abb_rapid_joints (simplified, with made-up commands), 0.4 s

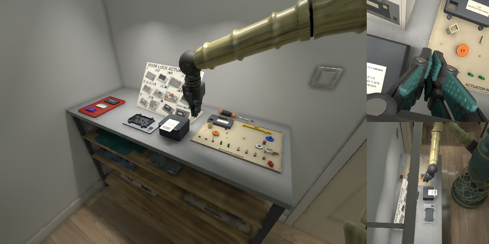R joints 145 29 39 107 -64 -67 93, 734 -181 143, 20 -17 -96, -63 -77 1, 3. Torso joints 483. Base. Camera 138 -16 491, 82 -15 -55, -17 -98 0
MoveAbsJ [144.7,28.8,39.3,107.0,-63.6,-66.9,92.9], v10, fine, tool0;
g_MoveTo 2.5;
Set_torso [482.7];
Set_base [0.0,0.0,0.0];

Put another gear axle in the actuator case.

MoveAbsJ [137.7,18.3,44.0,94.4,-59.9,-68.1,92.8], v300, fine, tool0;
g_MoveTo 0.0;
Set_torso [480.7];
